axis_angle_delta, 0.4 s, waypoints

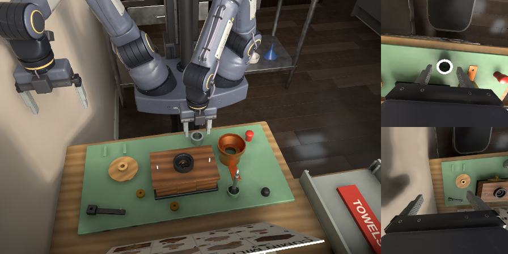R 412 -393 276, 0 0 -100, 0 100 0, 110. L 369 -29 61, 0 0 -100, 0 100 0, 62. Base. Camera 977 -151 758, -67 11 -74, 17 99 0

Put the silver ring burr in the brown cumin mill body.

right position: 0.0 0.0 0.0; rotation: -0.99 0.14 0.08 0.1
left position: 0.1 0.1 -2.4; rotation: 0.54 0.84 -0.04 0.1
base: 0.0 0.0 0.0
